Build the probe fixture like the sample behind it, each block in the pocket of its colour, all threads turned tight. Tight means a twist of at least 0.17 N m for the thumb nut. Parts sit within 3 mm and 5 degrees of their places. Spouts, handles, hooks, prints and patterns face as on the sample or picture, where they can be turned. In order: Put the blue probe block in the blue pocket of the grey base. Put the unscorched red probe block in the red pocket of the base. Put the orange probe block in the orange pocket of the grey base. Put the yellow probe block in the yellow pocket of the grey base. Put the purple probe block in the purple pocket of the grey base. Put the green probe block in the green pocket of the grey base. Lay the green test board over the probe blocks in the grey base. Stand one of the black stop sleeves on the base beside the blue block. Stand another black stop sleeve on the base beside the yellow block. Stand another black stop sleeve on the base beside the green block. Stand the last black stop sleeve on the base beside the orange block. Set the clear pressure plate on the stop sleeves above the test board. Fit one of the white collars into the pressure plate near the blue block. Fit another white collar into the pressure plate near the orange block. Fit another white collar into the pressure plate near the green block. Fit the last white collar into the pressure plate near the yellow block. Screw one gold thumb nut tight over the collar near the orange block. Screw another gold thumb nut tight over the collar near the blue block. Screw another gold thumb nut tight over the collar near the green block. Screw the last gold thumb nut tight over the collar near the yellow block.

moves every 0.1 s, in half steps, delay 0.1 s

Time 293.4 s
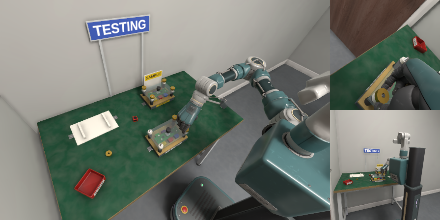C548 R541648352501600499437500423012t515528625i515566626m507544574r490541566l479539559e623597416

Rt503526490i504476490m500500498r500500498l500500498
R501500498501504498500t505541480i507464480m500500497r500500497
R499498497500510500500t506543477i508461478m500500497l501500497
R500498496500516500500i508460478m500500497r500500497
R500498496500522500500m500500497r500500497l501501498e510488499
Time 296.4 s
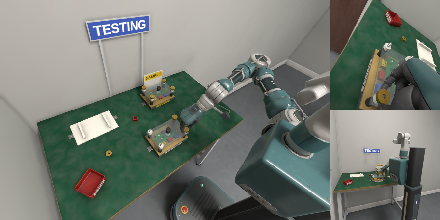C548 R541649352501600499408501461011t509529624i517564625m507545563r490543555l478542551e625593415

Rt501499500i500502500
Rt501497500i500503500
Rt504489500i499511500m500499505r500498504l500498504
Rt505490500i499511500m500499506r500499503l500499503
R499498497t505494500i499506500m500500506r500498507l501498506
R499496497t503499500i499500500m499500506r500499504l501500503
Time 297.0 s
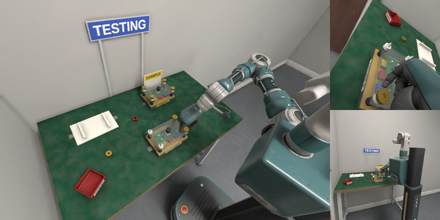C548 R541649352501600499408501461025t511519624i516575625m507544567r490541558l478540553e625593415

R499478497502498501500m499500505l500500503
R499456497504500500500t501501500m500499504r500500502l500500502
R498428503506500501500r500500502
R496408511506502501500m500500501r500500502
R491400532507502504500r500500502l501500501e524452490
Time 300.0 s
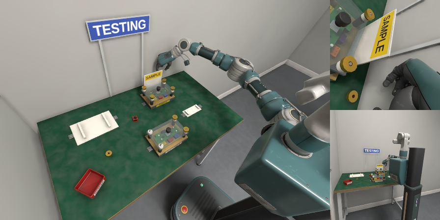C548 R511646464489593535406501467026t515519624i515575625m506544574r490540566l479539560e607601414

R502584497509502505500e509540500
R501564494510502503500
R498536495
R500516496
hold
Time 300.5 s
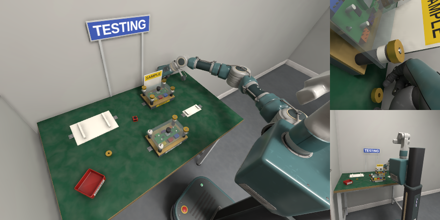C548 R511666464487590542405501468026t515519624i515575625m506544574r490540566l479539560e609610414

hold
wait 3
R500496496
hold
hold
R501498498
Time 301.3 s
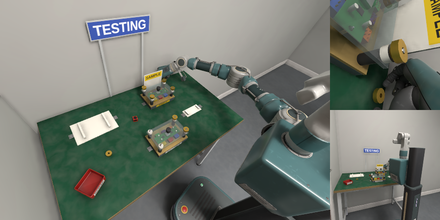C548 R511666464487590542405501468026t515519624i515575625m506544574r490540566l479539560e610610414

hold
hold
R498506495t500503500i500496500
R496512495t500504500i500495500
R496510495t500504500i500495500
R497502496t500504500i500495500
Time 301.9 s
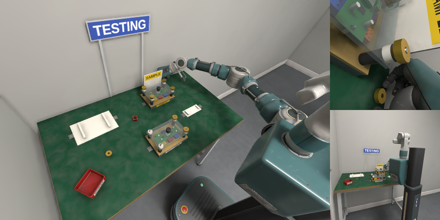C548 R511667464487590541405501469024t515520624i515573625m506544574r490540566l479539560e609611414

Rt500504500i500495500
Ri500495500
Rt500504500i500495500
Rt500504500i500495500
Rt500499500i500496500
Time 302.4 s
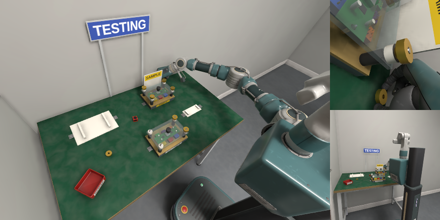C548 R511668464487590542405501468015t515525624i515567626m506544574r490540566l479539560e609611413

Rt501505499i501493498r500500499l500500499
Rt501512497i502487496m500500497r500500497l501500497
R502496497t502518495i503483494
R502480497t502515496i502487496m500500497r500500497l501501497
R502458497499498502500t501510498i501492498m500500497r500500497l501501497
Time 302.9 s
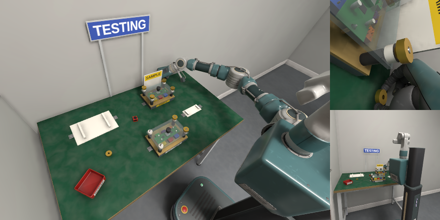C548 R511668464487590541405501469012t515527624i516563625m506544572r490540564l479539557e609611413

R499428497499496502500t501508498i500494498m500500497r500500497
R500410496500496500500m500500497r500500497l500500498
R496396491m500500497r500500497l500500498e496450503
R493390484500498500500m500500497e490446501
R482390474500496500500e487446495
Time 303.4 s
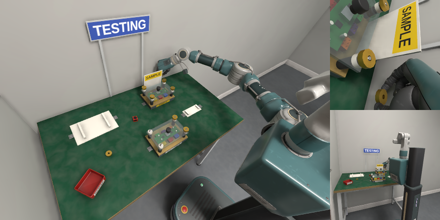C548 R511653464486590541406500466012t515527624i515564625m506544568r490540560l479540554e610604414

R474396460m500501498r500501499l500501499e483454493
R461418444e474462493
R451434429500498500500e471468491
R442460415500496500500m500500499r499501499l500501499e467476489
R442474408500496500500e466480488
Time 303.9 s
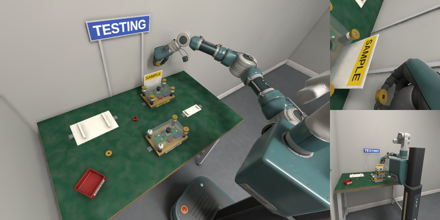C548 R504629455485590540406500465013t515527624i515564625m506545564r490541558l479541552e606592413

R442482403500496500500e464480487
R444482400
R450482396500498500500
R458482394500496500500
R467482392
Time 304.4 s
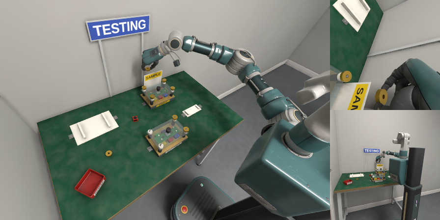C548 R488623430484590540408500462013t515527624i515564625m506545564r490541557l478541551e598587410

R473480389502496501500e477474485
R483480387e481470485
R491480385500496500500e485470485
R502482386e487472486
R511482387500496500500e491474488
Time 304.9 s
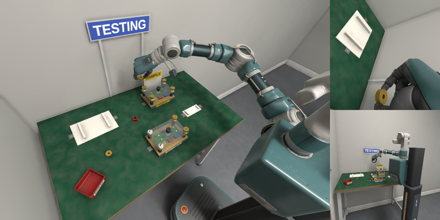C548 R482618403483590540409501459013t515527624i515564625m506545564r490541557l478541551e592580406

R520484387e495472488
R526486388498496499500t501509498i501491498r500501499e493472487
R532494390t501511497i501489497e495474488
R537504393500496500500t501513497i502487497m500500499r500501499e495478488
R542524397t501515496i502486496e491488491
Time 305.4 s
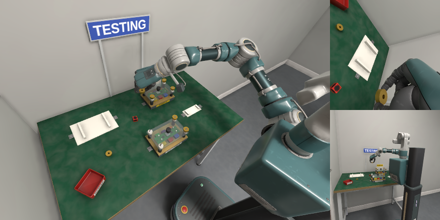C548 R487615375482590539410501457012t515527624i515564625m506545564r490542556l478542551e591572403

R540540403500496500500t502516495i503484495e488498493
R536562415t503517496e481508494
R531578428e475520495
R523588446498498499500t502514497i501486496e473534499
R516588463498496499500t501509498i500491498r500501499e476542502
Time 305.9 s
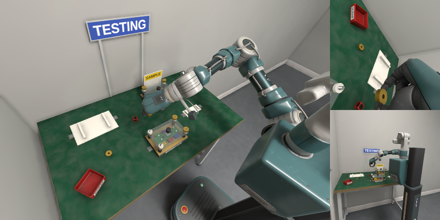C548 R496626353480590539411500455012t515528624i516564625m506545563r490542556l478542551e587572400

R508574482500496500500t501507498i501493498r500501500
R505556491
R502530497500498500500m500500501
hold
R499498497
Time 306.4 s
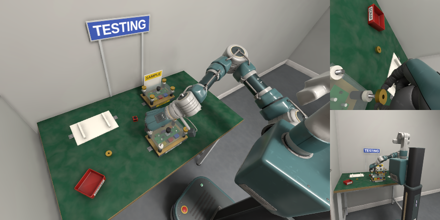C548 R499643348480590538412500453013t515527624i516564625m506545563r490543556l478542551e583580401

hold
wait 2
R498500499
R498502499
R498504499
R499506497
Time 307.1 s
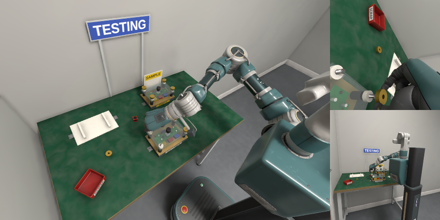C548 R498643348480590538412500452013t515527624i516564625m506545563r490543556l478542551e583581401

R499508497
R500508496
R502508497
R501508498
R501510498
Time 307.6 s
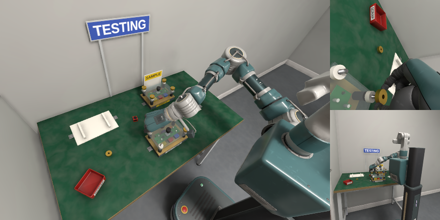C548 R498645348480590538412500452013t515527624i516564625m506545563r490543556l478542551e583582402

R499510497
R499510497
R499508497
hold
Rt502509498
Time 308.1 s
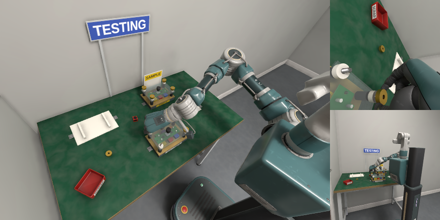C548 R498647348480590538412500452013t515527624i516564625m506545563r490543556l478542551e582583402

Rt503511498i501491498
Rt503513497i501489497
Rt502510498i501491498
Rt501503499i501497499
R501502498497500498500t500499500i501501500
R500502500488500493500t500498500i500501500
R499500502479500488500t500498500i500502500
R496498503474500485500t500497500i500502500
R496498503472500484500t500497500i500504500
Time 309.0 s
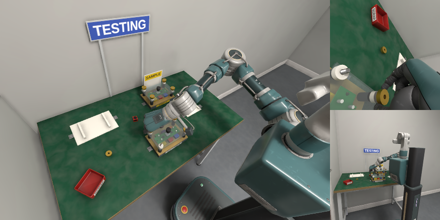C548 R498648348485594529412501452016t514525624i516566625m506545563r490543556l478542551e584584403

R496498503472500484500m500500502r500499501l500499501
R498498503474500485500i500503500m500499505r500500503l500499504e509512508
R498496503474500485500m500500506r500499504l500499503
R498496503474500485500m500500506r500499503l501499506
R504496505483500490500t501500500m500500505r500497504
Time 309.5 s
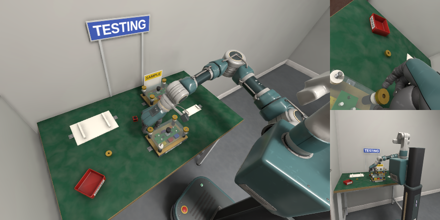C548 R498647349498600506412501452020t514522624i516571625m506544569r490542560l478540554e586587405

R511496509m500499504r500498504l501499504
R516496520m500500502r500498503
R515498534i499500500m500500501r500500502
R519500536r500500502
R526500528i500493499
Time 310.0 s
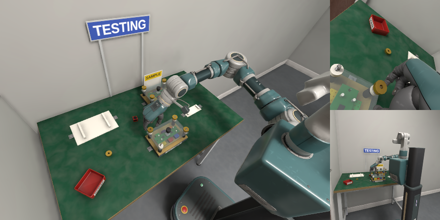C548 R501647354501600500412501452023t515522624i514577626m506544574r490540565l479539559e591590407

R530500508i501492499
R528500491e518492505
R519500474i501495499r500501500
R510500462500498500500i501498500
R497502457
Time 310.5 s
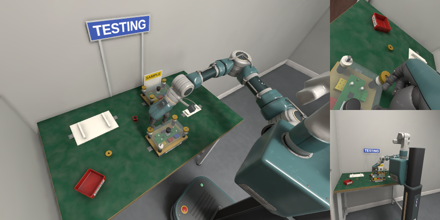C548 R507647354501600501412501453018t515522624i515566624m507543574r490540566l479539559e596589410

R485502457i500505501
R475502470i500508502
R469500485i499510502
R472500505i499508501
R479500520500500500500i499506500
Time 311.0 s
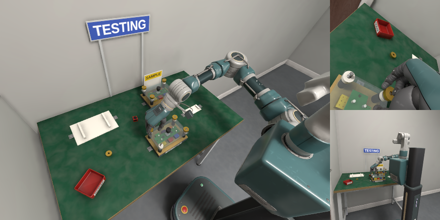C548 R503647347501600500413501452019t515522624i516569625m507544574r490540566l479539559e590589407

R490500534i499503500
R501500539
R514500536i499497500
R525500525i500495500e532496513
R528500507500498500500i500494500e525494509
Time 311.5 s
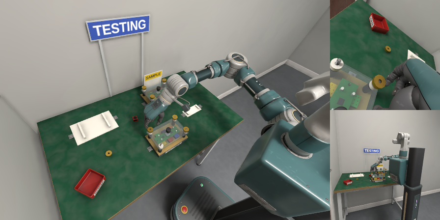C548 R502647356501600500412501452023t515522624i514577626m507544574r490540566l479539559e592591408

R526500490i501494500
R520500472i501494499
R511500460
R499502453
R486502455i500504501
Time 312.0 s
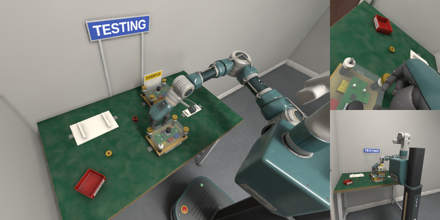C548 R507647352501600500413500451017t515522624i516564624m507543574r490540566l479539559e596590410

R475502467i499508502
R468502484i499511502
R471502507i499510501
R478500522500498500500i499507501
R490498534
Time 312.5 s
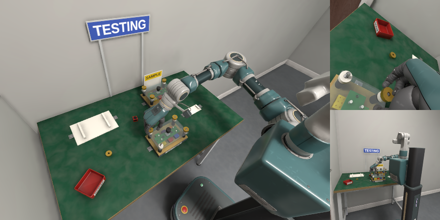C548 R501647348501600500413501451021t515523624i515574626m507544574r490540566l479539559e589590407

R503500536
R515500534i500497500
R523500524i500494499
R528500507i501492499e525494509
R526500490i501493499
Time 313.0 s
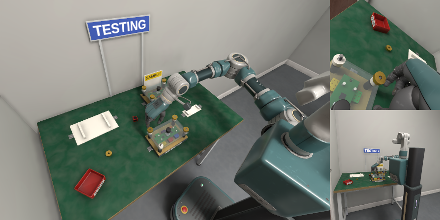C548 R503647357501600500413500450023t515522624i514576626m507544574r490540566l479539559e594592409

R520500472i501494499
R511500460
R499502453
R485502457i500505501
R475502467i499508502
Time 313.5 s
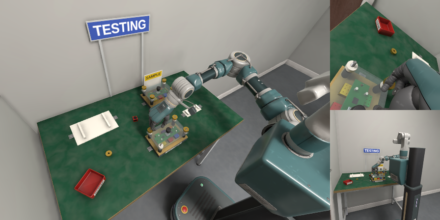C548 R507647350501600500413501450016t515522624i516563623m507544574r490540566l479539559e595590409

R468500484502498501500i499510502
R472500505i499509502
R478500522i499507501
R493500537
R504500546i499500500
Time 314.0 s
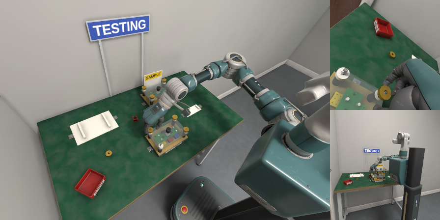C548 R501648349501600501414501449022t515523624i515575626m507544574r490540566l479539559e589591407

R520500539i499497500e535500515
R531500522i500494499
R532500495i501494499
R525500475i501494499
R515500474501498498500i501495500
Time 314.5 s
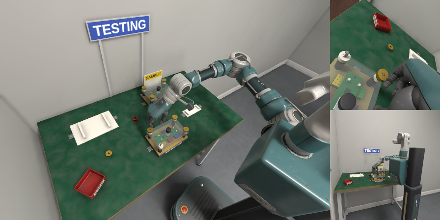C548 R506648357500600500414500450021t515522624i514572625m507543574r490540566l479539559e596591410

hold
hold
Ri500502500
Ri500503500
R497502485i500504500
R493502464i500505501
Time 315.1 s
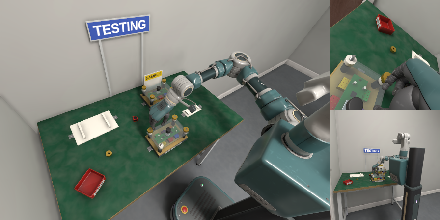C548 R507647354501600501414501449018t515522624i515568625m507544574r490540566l479539559e596591410

R483500452
R471500458i499510502
R463500484500500500500i498511502
R470502513i499507501
R485500535i499500500
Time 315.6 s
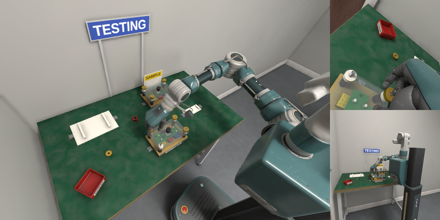C548 R502648347501600501414501448021t515523624i515573626m507544574r490540566l479539559e589590407

R500498546i500497499e519508511
R514498545i501495499e529506514
R526500535i501492499e537502516
R534500512500498500500i501490499e530502512
R532498484i501493499e521492507
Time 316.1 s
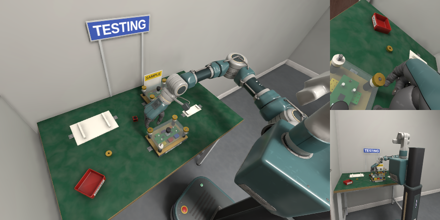C548 R502648356501600500414501449023t515522624i515576626m507544574r490540566l479539559e594592409

R518500460i500499500e498494499
R503502446i500502500m500500501e478492490
R486500447
R472502457i499510502
R464500482i499511502
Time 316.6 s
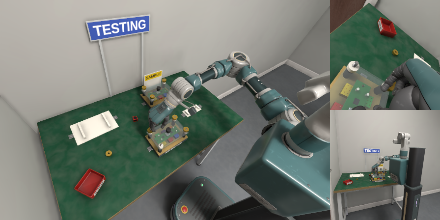C548 R507648349501600500415501448016t515522624i516563624m507543574r490540566l479539559e593590408

R466500511i499508501
R478500520i500501500
R484502505500498500500i500498500
R490504490
hold
